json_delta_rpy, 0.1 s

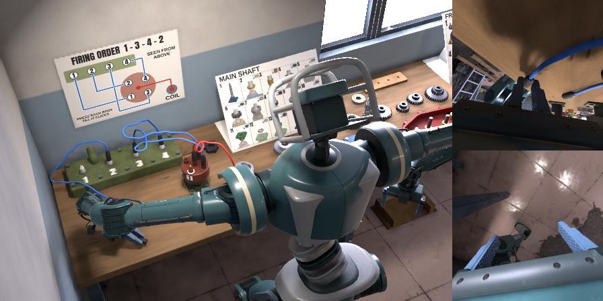R 138 -431 695, 0 0 -100, -70 -71 0, 110. L 310 472 779, -37 -58 -73, 85 -52 -2, 16. Base. Camera -785 543 2211, 67 -24 -70, -37 -93 -3

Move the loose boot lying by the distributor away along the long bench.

{"left": {"position": {"x": 0.6, "y": -0.4, "z": -1.3}, "rotation": {"roll": -0.4, "pitch": 0.0, "yaw": 0.1}, "grip": 0.00}}
